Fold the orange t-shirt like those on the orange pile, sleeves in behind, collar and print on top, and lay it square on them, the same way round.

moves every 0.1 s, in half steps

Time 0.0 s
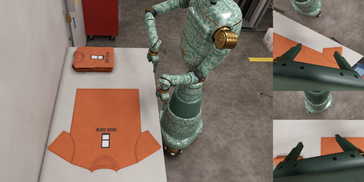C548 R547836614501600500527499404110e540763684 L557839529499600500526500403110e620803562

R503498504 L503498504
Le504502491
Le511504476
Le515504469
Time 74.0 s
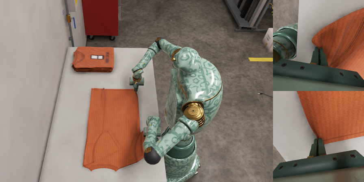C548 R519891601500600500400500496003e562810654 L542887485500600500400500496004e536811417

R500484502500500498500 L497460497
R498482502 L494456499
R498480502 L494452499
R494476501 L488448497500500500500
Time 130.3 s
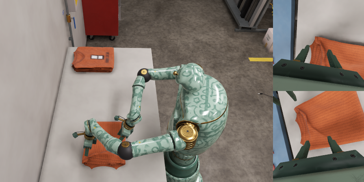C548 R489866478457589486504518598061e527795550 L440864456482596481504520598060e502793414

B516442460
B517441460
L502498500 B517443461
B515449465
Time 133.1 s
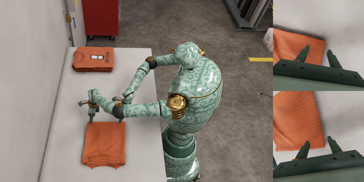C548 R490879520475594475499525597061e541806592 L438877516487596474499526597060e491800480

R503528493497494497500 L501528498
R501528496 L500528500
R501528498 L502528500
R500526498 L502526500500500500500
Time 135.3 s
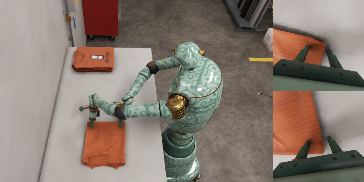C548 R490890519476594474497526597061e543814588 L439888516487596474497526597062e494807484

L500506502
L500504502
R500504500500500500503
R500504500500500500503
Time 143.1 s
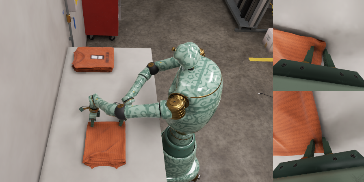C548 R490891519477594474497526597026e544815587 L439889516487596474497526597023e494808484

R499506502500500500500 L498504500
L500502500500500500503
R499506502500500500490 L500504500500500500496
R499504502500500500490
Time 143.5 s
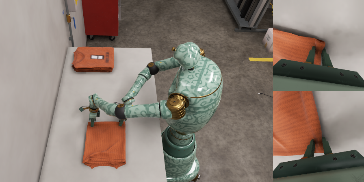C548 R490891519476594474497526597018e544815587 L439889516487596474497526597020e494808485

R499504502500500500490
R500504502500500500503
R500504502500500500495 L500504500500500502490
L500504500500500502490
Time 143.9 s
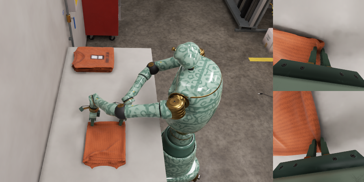C548 R490891519476593473497527596015e544815588 L439889516487596474497526596013e494808485

R500506500502500500500
hold
R500504500502500500493 L500504498500500500493
R500504502502500500493 L500504498500500500493
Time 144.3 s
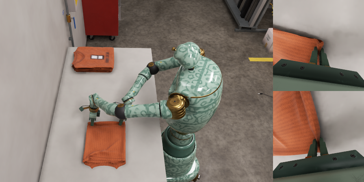C548 R490891519476594474497526596010e544815588 L439889516486595473497527596008e494808485

R500508502502500500495 L500508500
R500506502500500500495
L500506500
R500506502501500498500
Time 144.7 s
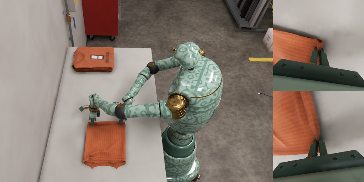C548 R490891519476593473497527596008e544815588 L439889516487595473497527596008e494808485

L500504500
hold
R500506502
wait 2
R500504502
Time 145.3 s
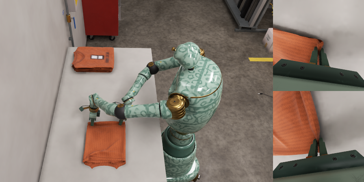C548 R490891519476594474497526596008e544815588 L439888516487595473497527596008e494808484

L500504502
R500506502
hold
hold
hold
R500504502
hold
hold
R500506502
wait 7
R501504504
hold
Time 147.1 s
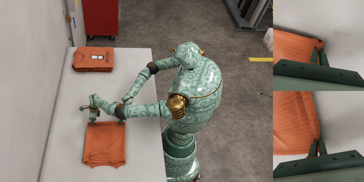C548 R490890519476594474497526596008e544815588 L439888516487595473497527596008e494808484

R500506502
hold
R500504502
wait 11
R500506502
hold
R500504502
hold
hold
hold
hold
R500506502
hold
hold
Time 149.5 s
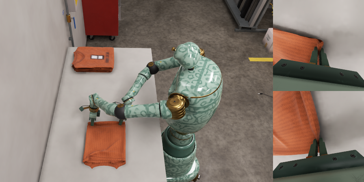C548 R490890519476594474497526596008e544815588 L439888516487595473497527596008e494808484

R500500500 L500498498
R501496498 L499494496
R501490496500500500500 L499488496
R501484496 L499482494500500498500
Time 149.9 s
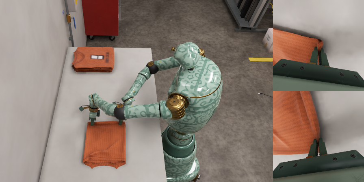C548 R490889518476594474497526596007e543814588 L439887515487596474497526596008e493807483

R503478493498500500500 L498478492
R502474491 L500476492498502500500
R502472491498500499500 L500472492
R502468489498500499500 L499468488498500500500
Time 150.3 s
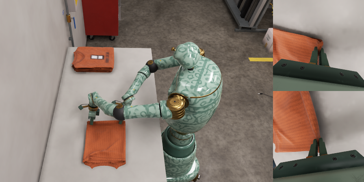C548 R490884516477593472497528596007e542811589 L438881513487595473498527596007e492804480

R502466489498500499500 L499464488498500499500
R503462487496500499500 L499462488496500499500
R503460487 L500460490
R502460489498500500500 L502460489496500499500
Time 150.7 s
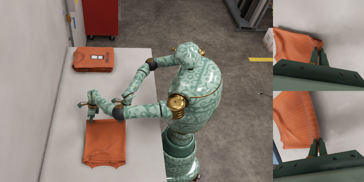C548 R490876514477593471497530595007e541807589 L438873511487595471498529596007e491799476

R502458489498500500500 L500458490
R502458491 L500458492
R503458493 L500458492
R502458491 L500458490
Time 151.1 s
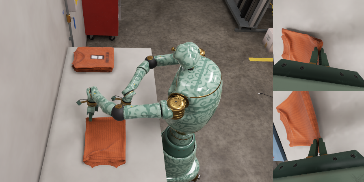C548 R490867512477593470498530595007e540802590 L438865509487594470498530595007e491795473

R502458491 L500458490
R502458491 L500458492e499470488
R502458491 L501456494
R502458491 L500456492
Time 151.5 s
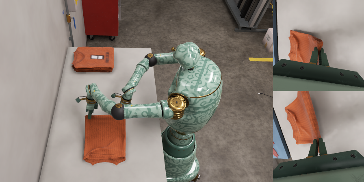C548 R490859510477592470497530595007e539797589 L438857508487595470498530595007e490789470

R503458493 L500458492
R503458493 L501458494
R503458493 L501458496
R503458495 L501458496
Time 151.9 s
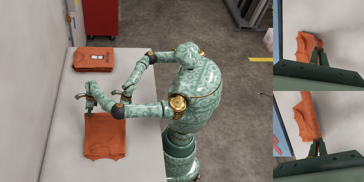C548 R490849509477592470497530595007e538792588 L438847506487595470498530595007e491785468

R501456496 L499456496
R501456496 L499456496
R501458498 L499456496
R504458499 L500458498
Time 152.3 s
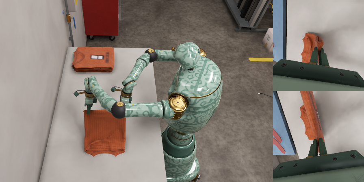C548 R490840508477593470498530595007e538786588 L438838505488595470498530595007e491780466

R502458500 L500458500502500501500
R502458501504500499500 L500458502504500501500
R502458500 L499456502504500501500
R502456500504500499500 L498456500504500499500
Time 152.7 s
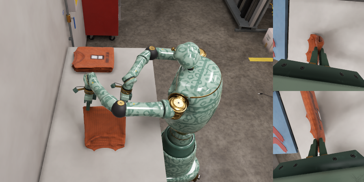C548 R490831508477593472498528596007e538780587 L438829505487595473498527596007e491776465

R502456501504498501500 L500456500504500499500
R502458501506500501500 L500458502504500501500
R502458501506500499500 L500456502504500501500
R502456501504500499500 L500456502504500501500
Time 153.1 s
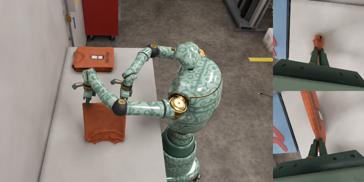C548 R490823509477594476497524597007e539774585 L438820506487596476498524597007e492772464

R502456501504500499500 L499456502504500501500
R503458503504500499500 L499458504504498501500
R505458503504500499500 L499458502504498501500
R503460503504500501500 L500460502504500499500
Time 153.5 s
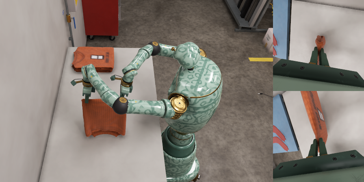C548 R490814509477595478497522598007e540768583 L438812506487597479497521598007e493768464

R502462501504500501500 L501462504504500499500
R503466503504500499500 L499464504504500501500
R501468504504500499500 L499468504
R503472503 L499472504502500501500
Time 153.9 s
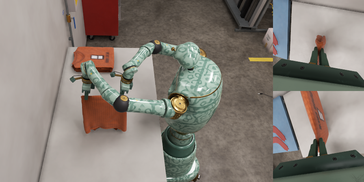C548 R490807510477595481497519598007e542762581 L438805507487597481498518598007e494764465

R502476501502500500500 L501476504
R502480501502500500500 L500478502502500500500
R502482501 L500482502e507484503
R502486501502500500500 L500486502502500501500
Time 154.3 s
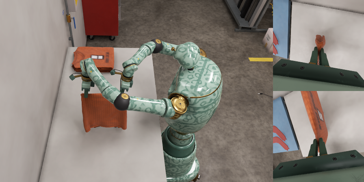C548 R490803510477596482497518598007e543760580 L438801507488598483498517599007e494762466

R502492501
L500496500
hold
R502498501
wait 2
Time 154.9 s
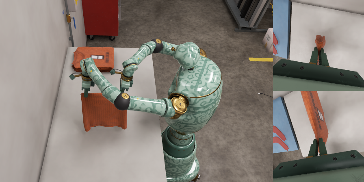C548 R490802511477596483497517598007e543759580 L438800507487598483497516599007e495761466

hold
hold
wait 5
R501498504500498500500 L499498502
R502496510502496501500 L499496504502496501500
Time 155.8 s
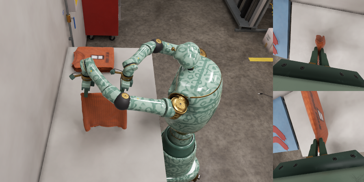C548 R490802511477596483496517598007e543759580 L438800508487598483497516599007e495761466

R501494514504496501500 L501496506502494501500
R502494516504494501500 L501494506504494501500
R502494518504492501500 L502492508504494501500
R501492522504492501500 L502492510504492501500
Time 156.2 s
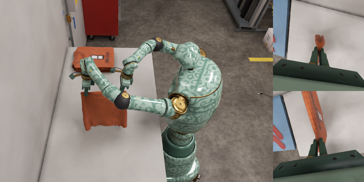C548 R490801514476596484492514599007e543758582 L438799509487598486493514599007e495760467

R502490526506490501500 L503492512507490503500
R503490528508488500500 L503492512507488503500
R502490533508488500500 L503490512507488503500
R500488535509488502500 L503490514507486503500
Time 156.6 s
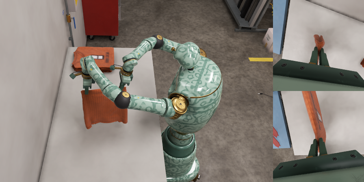C548 R490799521477597488483508598007e544755586 L439797511487599490484508598007e495759467

R499488537509488502500 L504488516509486502500
R501488539509486502500 L506488515509486502500
R501488539509486502500 L506488515509486504500
R499488539509486502500 L506490517509486504500
